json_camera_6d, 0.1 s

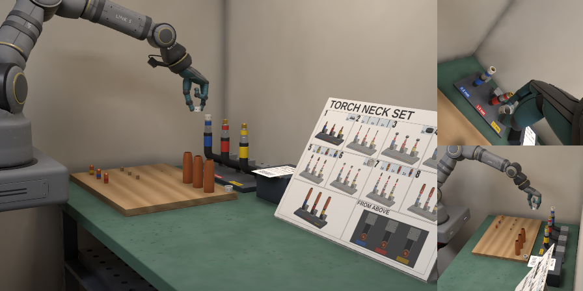R -59 -105 1582, 3 99 10, 85 -8 53, 8, tips 13 25 104, 13 53 106, 6 37 53. Base. Camera 396, 1 -98 -18
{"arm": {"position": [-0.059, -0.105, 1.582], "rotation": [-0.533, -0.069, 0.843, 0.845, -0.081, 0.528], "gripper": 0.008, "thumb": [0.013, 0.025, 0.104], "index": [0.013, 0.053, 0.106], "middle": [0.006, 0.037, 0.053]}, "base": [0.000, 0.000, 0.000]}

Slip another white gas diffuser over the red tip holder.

{"arm": {"position": [-0.002, -0.115, 1.603], "rotation": [-0.534, -0.073, 0.842, 0.845, -0.088, 0.528], "gripper": 0.000, "thumb": [0.014, 0.035, 0.101], "index": [0.015, 0.042, 0.103], "middle": [0.006, 0.037, 0.053]}, "base": [0.000, 0.000, 0.000]}
